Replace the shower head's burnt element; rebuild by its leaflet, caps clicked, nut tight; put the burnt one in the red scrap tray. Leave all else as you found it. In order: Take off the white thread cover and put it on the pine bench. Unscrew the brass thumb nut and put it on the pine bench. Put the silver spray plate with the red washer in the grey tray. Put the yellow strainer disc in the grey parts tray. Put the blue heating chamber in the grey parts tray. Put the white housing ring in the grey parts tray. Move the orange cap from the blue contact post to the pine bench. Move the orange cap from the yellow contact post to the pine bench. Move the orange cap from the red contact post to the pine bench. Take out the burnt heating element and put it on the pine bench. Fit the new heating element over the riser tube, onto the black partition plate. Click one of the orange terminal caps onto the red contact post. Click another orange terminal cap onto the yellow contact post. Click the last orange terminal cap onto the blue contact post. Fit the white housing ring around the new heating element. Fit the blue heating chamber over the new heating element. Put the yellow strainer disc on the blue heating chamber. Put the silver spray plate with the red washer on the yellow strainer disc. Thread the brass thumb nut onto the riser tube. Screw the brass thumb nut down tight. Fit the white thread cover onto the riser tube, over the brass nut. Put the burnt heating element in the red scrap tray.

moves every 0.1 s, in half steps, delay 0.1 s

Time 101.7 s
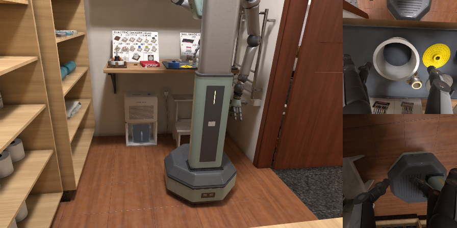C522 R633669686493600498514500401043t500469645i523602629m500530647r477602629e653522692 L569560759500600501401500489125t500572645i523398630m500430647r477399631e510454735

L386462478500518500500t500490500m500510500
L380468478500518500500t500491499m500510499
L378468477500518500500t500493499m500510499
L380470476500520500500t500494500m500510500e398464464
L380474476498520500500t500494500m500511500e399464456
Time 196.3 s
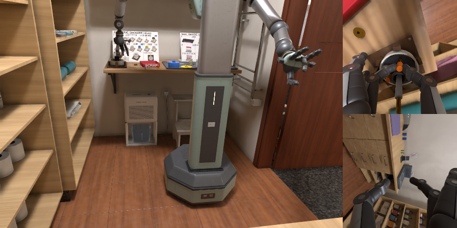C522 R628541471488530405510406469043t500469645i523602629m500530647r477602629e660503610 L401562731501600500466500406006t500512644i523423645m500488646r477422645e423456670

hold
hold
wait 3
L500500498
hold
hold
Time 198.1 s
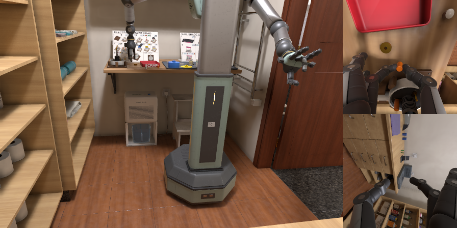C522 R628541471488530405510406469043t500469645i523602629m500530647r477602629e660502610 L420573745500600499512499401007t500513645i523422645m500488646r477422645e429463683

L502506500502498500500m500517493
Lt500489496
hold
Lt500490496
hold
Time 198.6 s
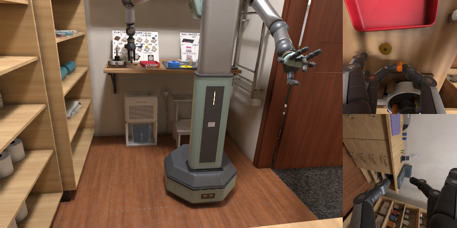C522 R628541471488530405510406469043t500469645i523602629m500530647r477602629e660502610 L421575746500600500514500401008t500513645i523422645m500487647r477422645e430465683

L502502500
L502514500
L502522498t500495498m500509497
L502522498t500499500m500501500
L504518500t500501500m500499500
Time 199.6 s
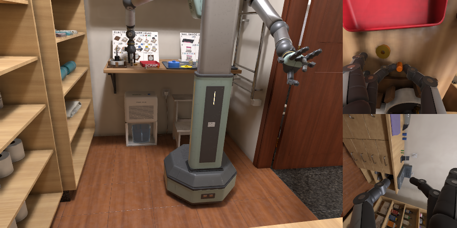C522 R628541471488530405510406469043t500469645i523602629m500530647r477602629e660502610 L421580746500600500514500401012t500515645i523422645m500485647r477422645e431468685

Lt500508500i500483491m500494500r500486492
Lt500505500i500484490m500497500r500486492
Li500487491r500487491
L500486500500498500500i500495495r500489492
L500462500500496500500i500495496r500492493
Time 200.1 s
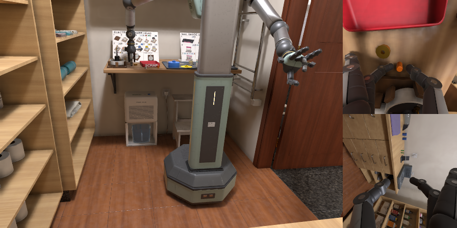C522 R628541471488530405510406469043t500469645i523602629m500530647r477602629e660502610 L421580745500600500514500401026t500522645i523404635m500479647r477404635e431468685

L484442498500474500500i500495495
L456438495498436500500
L432438492498410500500i500498498
L421442491500402502500r500499499e491478495
L417448488500402502500i500498498
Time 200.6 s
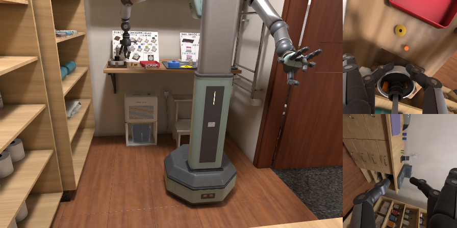C522 R628541471488530405510406469043t500469645i523602629m500530647r477602629e660502610 L409565744500600500562500422026t500523645i523401633m500479647r477398629e428463681

L417452490500402500500i500496496
L432472492500418500500
L462506496498454500500i500496496
L486522498498482502500
hold
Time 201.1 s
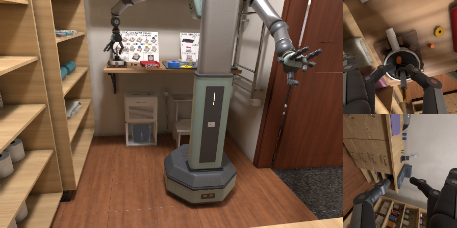C522 R628541471488530405510406469043t500469645i523602629m500530647r477602629e660503610 L392559742501600500598499479026t500523645i523401633m500479647r477398629e430462685

hold
hold
L502498498i500496496
hold
hold
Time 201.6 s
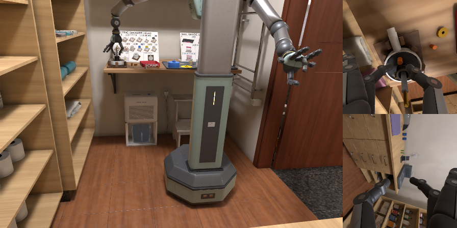C522 R628541471488530405510406469043t500469645i523602629m500530647r477602629e660503610 L392560742500600500598500480026t500523645i523402633m500479647r477398629e430463686

hold
Li500496496
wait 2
L502512500
L504526502t500498500i500495496m500502500
L504530502t500494500m500505500
L502524500m500505500
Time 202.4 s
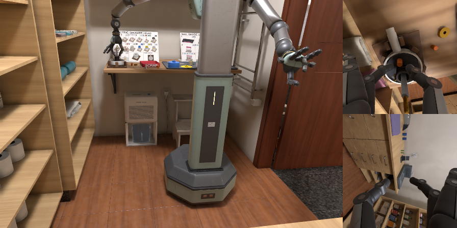C522 R628541471488530405510406469043t500469645i523602629m500530647r477602629e660503610 L392563742500600500598500480026t500522645i523402633m500479647r477398629e432464688

L502512500t500494500m500505500
Lt500494500m500505500
Lt500495500m500505500
Lt500494500m500505500
Lt500499499m500502499
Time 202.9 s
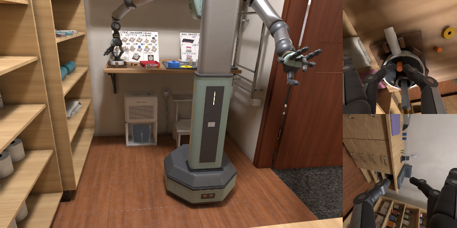C522 R628541471488530405510406469043t500469645i523602629m500530647r477602629e660503610 L392567742500600500598500480012t500515645i523398630m500486647r477398629e433466689

Lt500496498m500506497r500501501
Lt500493497i500503502m500511495r500503503
Lt500491496i500507505m500514494r500506505
L502498500i500508507m500513495r500506505
Lt500491496i500506505r500506505
Lt500489495m500515493r500506505
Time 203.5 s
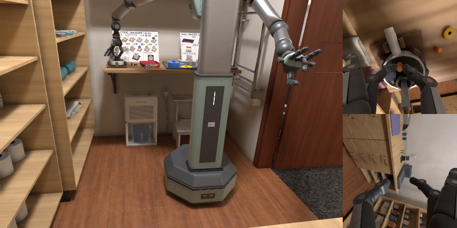C522 R628541471488530405510406469043t500469645i523602629m500530647r477602629e660503610 L392567742500600500598500480008t500514645i523407638m500488646r477403634e433466689

Lt500483492m500525488r500507505
L502496500t500480490i500501501m500529484r500507504
L502492500t500480490m500529484r500507504
L502488500i500501500r500507504
L502482500t500480490r500507504
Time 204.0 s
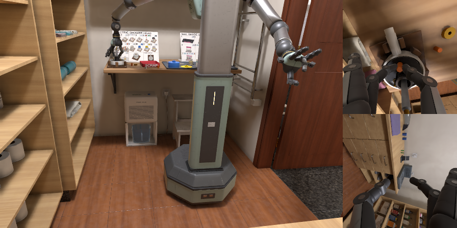C522 R628541471488530405510406469043t500469645i523602629m500530647r477602629e660503610 L392567743500600500598500480007t500513644i523410640m500488646r477413640e433466689

L502480498i500501501m500529484r500507504
L502474498i500505503r500506503
L502472500
L502482500i500502501r500503501
Li500501501
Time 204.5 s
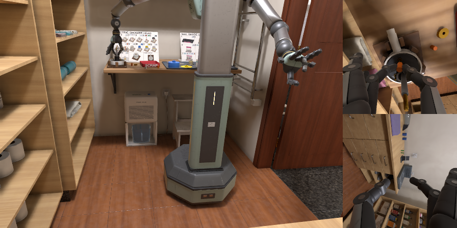C522 R628541471488530405510406469043t500469645i523602629m500530647r477602629e660503610 L392561743500600500598500480007t500513644i523415642m500488646r477421645e431463687

Li500501501
Li500501500
L506498503500506500500t500482491i500497498m500527485
L521498511500532500500t500484493i500497498m500524488
L538498523500560500500t500486494i500501500m500521490
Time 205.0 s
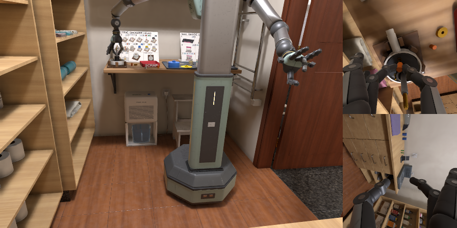C522 R628541471488530405510406469043t500469645i523602629m500530647r477602629e660503610 L393561743500600500597500475007t500513644i523415642m500488646r477422645e431463687

L547504528500576500500t500487494i500502501m500520491
L553512532500586498500t500488495i500502501m500518492e508494515
L553518532500588498500i500503501e511494523
L553520532500588500500t500489495m500517492e516500522
L551524530502588500500t500489496e514504522
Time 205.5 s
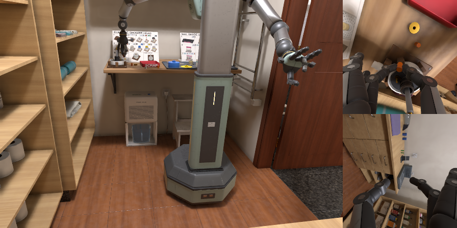C522 R629541471488530405510406469043t500469645i523602629m500530647r477602629e661503610 L406564751500600500551499414007t500513644i523417643m500488646r477422645e432462690

L547526528502586498500t500490496i500504502m500516493
L540530523500570500500
L526528515500550500500
L513518506500526500500
hold
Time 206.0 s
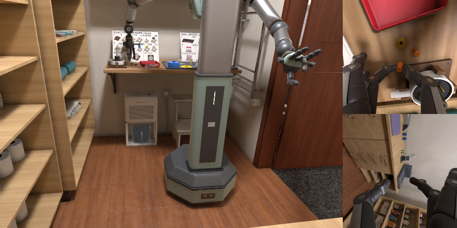C522 R628541471488530405510406469043t500469645i523602629m500530647r477602629e660502610 L416572757501600500490500401008t500513645i523422645m500488646r477422645e437464696

hold
L500498498500500500500
hold
L502498500
L502500500
L502516500
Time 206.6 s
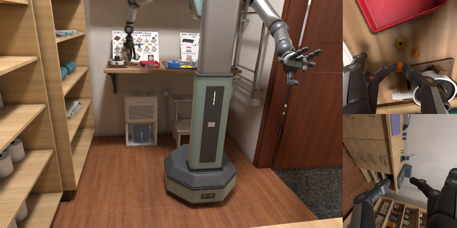C522 R628541471488530405510406469043t500469645i523602629m500530647r477602629e660502610 L416572757500600499488500401008t500513645i523422645m500488646r477422645e438465697

L502532500t500492497m500512495
L502534500t500497499m500504499
L502528500t500501500m500499500
L504516498
Lt500501500
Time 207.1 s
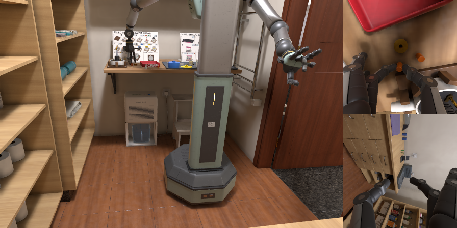C522 R628541471488530405510406469043t500469645i523602629m500530647r477602629e660502610 L416580757501600499488499401010t500514645i523422645m500486647r477422645e441470700

L500498498t500501500m500500499
Lt500503500m500497500
Lt500508500i500492496m500493500r500492496
Li500486492m500493500r500486492
L502498500i500481488m500496500r500486492
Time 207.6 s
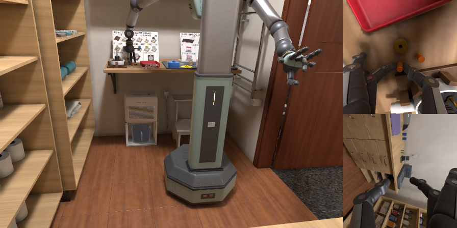C522 R628541471488530405510406469043t500469645i523602629m500530647r477602629e660502610 L416580757501600499488500401019t500518645i523419644m500482647r477419643e441470700

Li500484489r500487491
L502494500t500502500i500488491m500499500r500490493
L502476500t500505500m500496500r500492495
L500454498500506500500t500508500i500496497m500492500r500495497
L491432491502528500500t500511500i500498498m500489500r500495496
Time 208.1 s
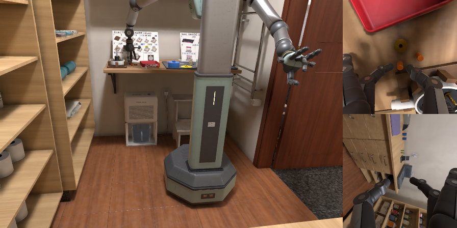C522 R628541471488530405510406469043t500469645i523602629m500530647r477602629e660502610 L416577757501600500488500401029t500524645i523399631m500478646r477401632e440469699

L482416480500550500500t500509500m500491500
L470406466500564500500r500497497
L463402459500572500500i500497497r500496497e460434451
L457406453500574500500i500496496e466436446
L454410448498574500500t500501500i500496496
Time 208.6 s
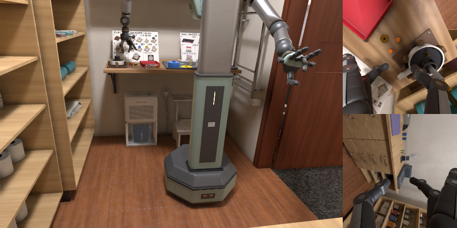C522 R628541471488530405510406469043t500469645i523602629m500530647r477602629e660502610 L408553750500600500438500422049t500534645i523401632m500468647r477399630e429453687

L446420443498574500500i500496496r500499499
L445434441500574500500
L455482452500562500500i500496496
L472528468498548500500
L488548486498528500500
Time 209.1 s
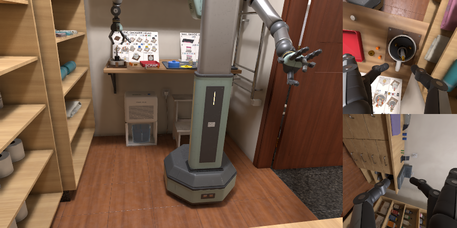C522 R628542471488530405510406469043t500469645i523602629m500530647r477602629e660502610 L394540735500600500403500475049t500534645i523401632m500467647r477397629e423444673

L498550498
L502548500500502502500i500496496
L502546500
L502544498
L502538500i500496496
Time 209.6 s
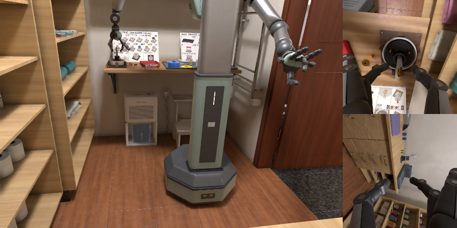C522 R628541471488530405510406469043t500469645i523602629m500530647r477602629e660502610 L393554734500600499401500483049t500534645i523402633m500467647r477397629e424449676

L502522500
L502506500
Li500496496
hold
hold
L502498500
Li500496496
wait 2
L502512500i500493494
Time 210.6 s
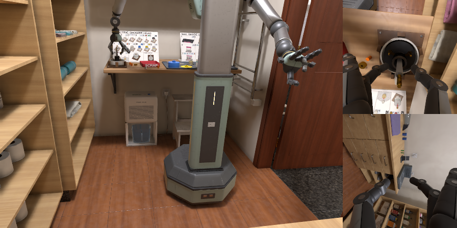C522 R628541471488530405510406469043t500469645i523602629m500530647r477602629e660502610 L393558734500600500401500483049t500534645i523402633m500467647r477397629e424451677

L502526500t500498500i500495496m500502500
L502528500t500495500m500505500
L504524502
L502514500t500495500m500505500
Lt500495500m500505500
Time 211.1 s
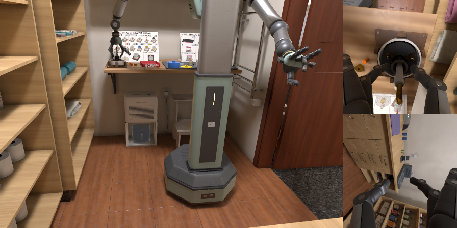C522 R628541471488530405510406469043t500469645i523602629m500530647r477602629e660502610 L393564734500600500401500483043t500531645i523398629m500471647r477397629e426455679

L502498500t500495500m500505500
Lt500495500m500505500
Lt500498499m500504499
Lt500493498i500502502m500511497r500504504
Lt500488496i500505505m500518494r500506505
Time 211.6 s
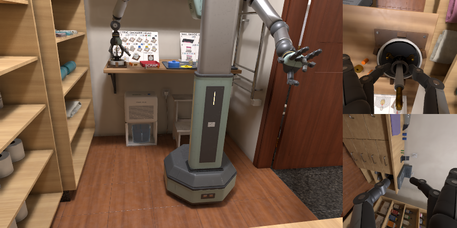C522 R628541471488530405510406469043t500469645i523602629m500530647r477602629e660502610 L393565734500600500401500483035t500527645i523398629m500474647r477397629e426455679

Lt500487496i500507506m500520493r500506505
Lt500486496i500507506m500520493r500506505
Li500506505r500506505
L502494500i500507505r500506505
L502474500r500507505
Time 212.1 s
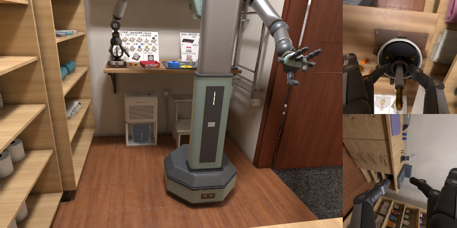C522 R628541471488530405510406469043t500469645i523602629m500530647r477602629e660502610 L393565734500600500401500483033t500526645i523406636m500475646r477405636e426455679

L502454500e491472489
L502444498i500504502
L502442500
L502442500i500504502r500502501
L502444502i500505503
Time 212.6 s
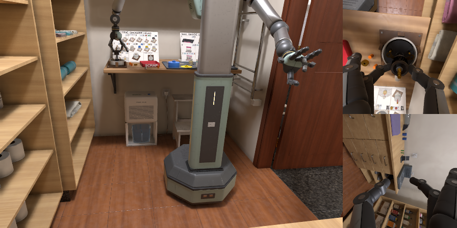C522 R628541471488530405510406469043t500469645i523602629m500530647r477602629e660502610 L393552734500600500401500483033t500526645i523413641m500475646r477411640e424449676

L502444500i500506503r500502501
L502444500r500503502
L504440500500504500500
L510442499500510500500i500503501r500503501
L539460495500530500500i500503501r500501500
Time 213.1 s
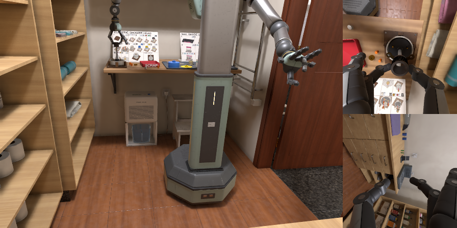C522 R628541471488530405510406469043t500469645i523602629m500530647r477602629e660502610 L393537734500600500401500485033t500526645i523420644m500475646r477415642e422443671

L572486490498548500500
L586526486498558500500r500503501
L588560486500562498500e498506482
L586582484500564498500r500504502e499512494
L582590488500564498500r500504502
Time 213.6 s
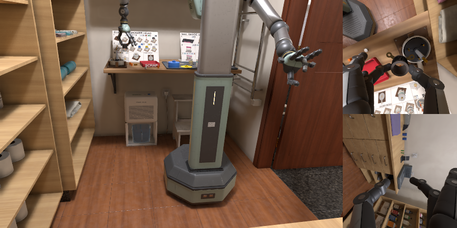C522 R629541471488530405510406469043t500469645i523602629m500530647r477602629e660502610 L413542731500600500406500534033t500526645i523422645m500475646r477419644e421443664

L574596487500564498500
L561592491502558498500
L539576493502544500500
L521556496500528500500
L508530499500514498500
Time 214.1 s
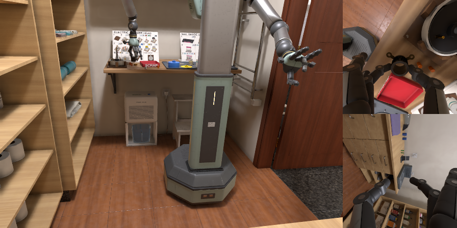C522 R628541471488530405510406469043t500469645i523602629m500530647r477602629e660502610 L428566728500600500435500576033t500526645i523422645m500475646r477422645e422449669

L504506500
hold
hold
L502516500
L502534500t500490497m500515495
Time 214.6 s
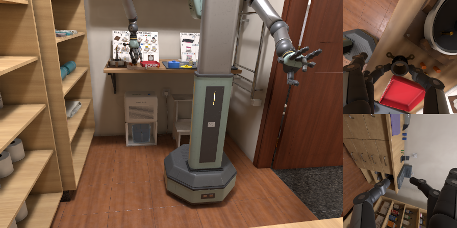C522 R628541471488530405510406469043t500469645i523602629m500530647r477602629e660502610 L429569728501600500438500578033t500526645i523422645m500475646r477422645e422450671

L502536500t500497499m500505499
L502530502t500501500m500499500
L502516500
Lt500501500
Lt500501500m500500499
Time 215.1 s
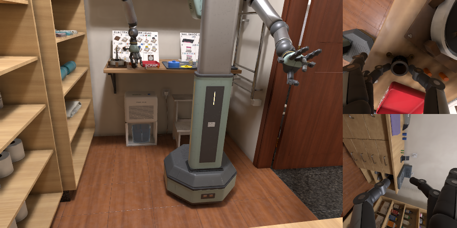C522 R628541471488530405510406469043t500469645i523602629m500530647r477602629e660502610 L429577728501600500438501578037t500528645i523422645m500473647r477422645e424454674

Lt500503500m500498500
Lt500507500i500492496m500493500r500492496
Lt500507500i500484491r500486492
Lt500505500i500483491m500496500r500484491
Li500484490r500485490
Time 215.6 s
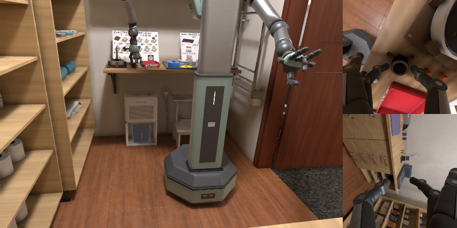C522 R628541471488530405510406469043t500469645i523602629m500530647r477602629e660502610 L429577728501600500438501578048t500533645i523413640m500468646r477413641e424454674

L502494502i500489492r500488491
L504476502i500493494r500492493
L509458505500494502500
L540456519500478502500
L576464535500460500500i500497497r500498499
